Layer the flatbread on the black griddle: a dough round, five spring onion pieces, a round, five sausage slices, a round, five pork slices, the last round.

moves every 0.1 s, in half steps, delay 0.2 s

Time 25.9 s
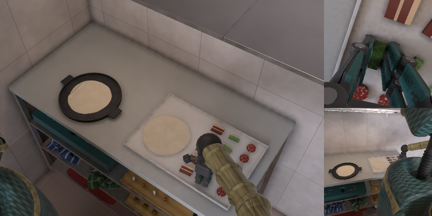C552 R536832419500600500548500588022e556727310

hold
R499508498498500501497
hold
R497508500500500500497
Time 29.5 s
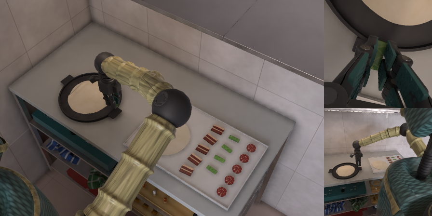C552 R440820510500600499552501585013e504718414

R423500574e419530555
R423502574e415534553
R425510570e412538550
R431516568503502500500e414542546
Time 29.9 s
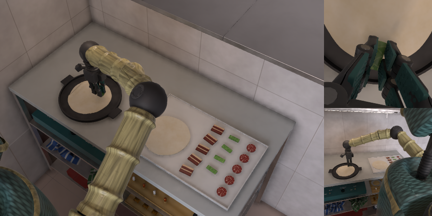C552 R423820526500600499553501585013e486724427

R448530550e434544536
R467542533502502499500e455542524
R485542517
R498532507
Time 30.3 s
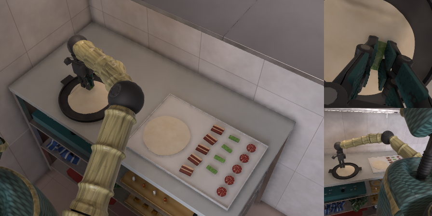C552 R410825538500600499554501584013e468733437

R503516500
hold
R502500499
hold
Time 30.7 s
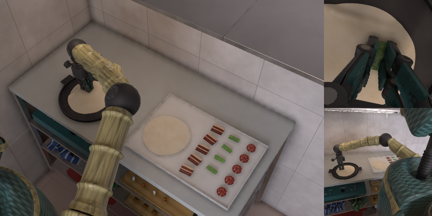C552 R409831540500600500554500584013e465738439

hold
hold
R500500500500500500520
hold
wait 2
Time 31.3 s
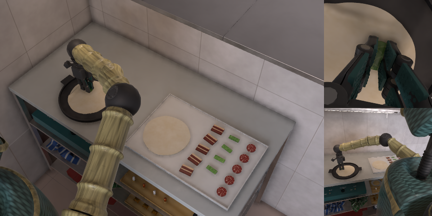C552 R409831540500600500554500584013e465738439

hold
hold
R500478500
R506458495500502500500
R532450473
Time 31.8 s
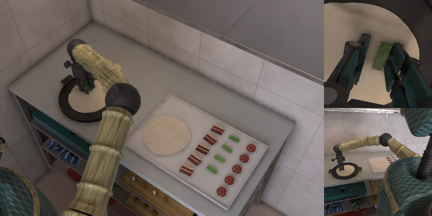C552 R409831540500600500554500584033e465738439

R561458448500502500500e578450460
R582472437500504500500e595456453
R586488431498504501500e594462448
R586496431e590466446
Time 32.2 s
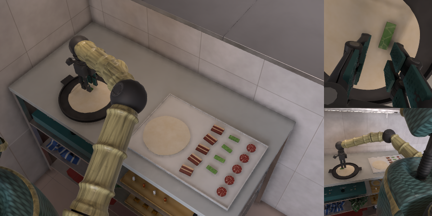C552 R415822534501600501555499583033e474729434

R588498430498502501500e586470444
R588500430498504501500e583474441
R588500430e579478439
R585500430497504500500e575480437
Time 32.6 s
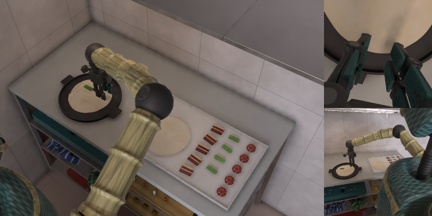C552 R434820520500600501557499582033e493721422

R586500429e573482434
R588500430500504500500e570482431
R588500430e569486429
R586500431497504500500e564488428
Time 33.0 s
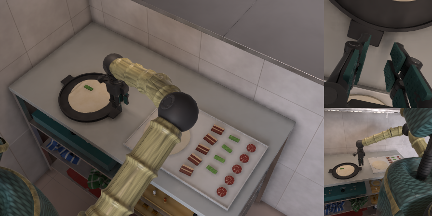C552 R453820504500600500559500581033e510716408

R586498431e560490427
R585500430497502500500e559492422
R586500431500504500500e557496421
R586500431e553496419
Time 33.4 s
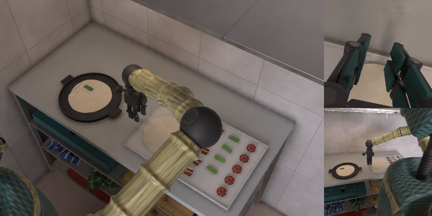C552 R472820489500600500561500579033e525713392

R584500433497502500500e549498419
R584500433497504500500e545502417
R586500431e543502414
R585498430500504500500e540506414
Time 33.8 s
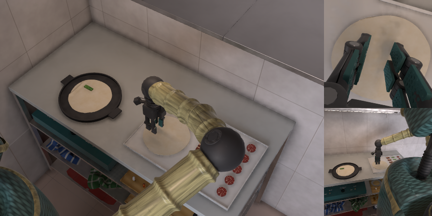C552 R491820474500600501563500578033e537712374

R584498433e539508412
R584500433499502498500e534510413
R586500431499504498500e529512412
R583500431e526514412
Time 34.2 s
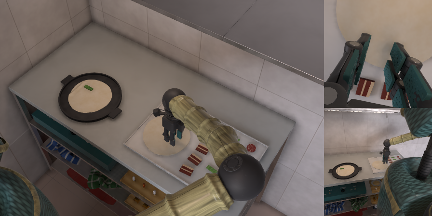C552 R510820459500600501565500576033e546714354

R584500433498504501500e523516415
R584502435e519518417
R580506436499504498500e516520422
R565512447e512520437
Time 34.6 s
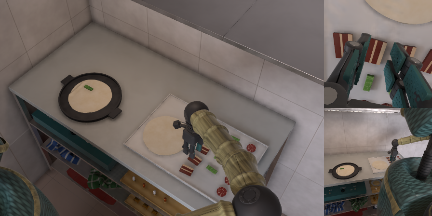C552 R529820444499600501567500574033e552717334

R550520459499502498500e510520457
R529526478499502498500
R510524493
R500514500
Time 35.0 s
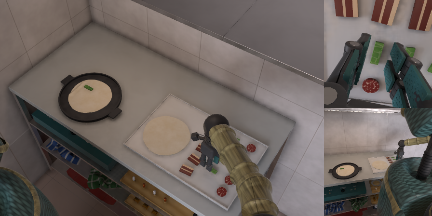C552 R544823432500600501569500573033e555722320

R498504501
R500500500500502500500
hold
R498500501500500500500
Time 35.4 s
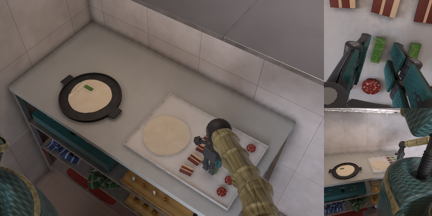C552 R545827431500600500569500572033e555723320

R498508501500496500500
R498516501500494500500
R498522501500494500500
R498520501500494500489
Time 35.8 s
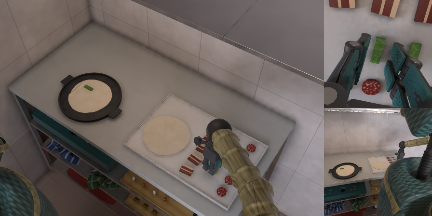C552 R545828431500600500569500573033e555723320

R500514500
R500508500
hold
hold
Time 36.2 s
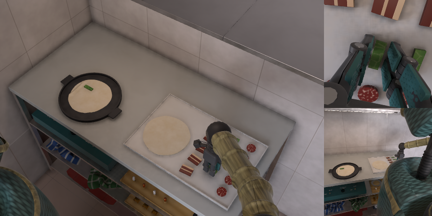C552 R545832431500600500566500575022e556724321

hold
R497506500500500500489
hold
hold
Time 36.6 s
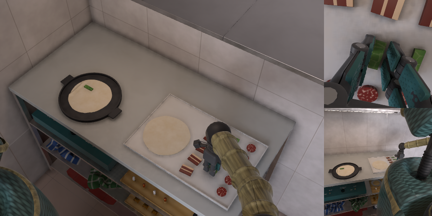C552 R545832431500600500566499575022e556724321

R500504500
hold
hold
hold
R500482500e500500493
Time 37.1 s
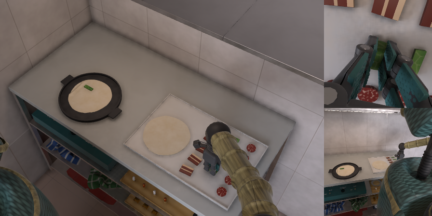C552 R545832431500600500566499575013e556724321

R494460502e497490490
R466446521500498500500e491474512
R436448542e486464541
R417466556e483468566
